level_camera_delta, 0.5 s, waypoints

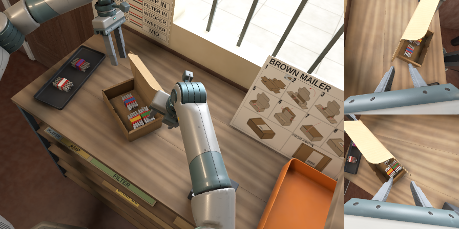R 39 749 473, -20 93 31, 91 30 -30, 62. L -128 748 737, 20 93 -32, -41 -21 -89, 50. Base. Camera 888, 8 83 55, 100 -10 0

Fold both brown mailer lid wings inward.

R521501542497500505500 L545502503496500505500 B500500500
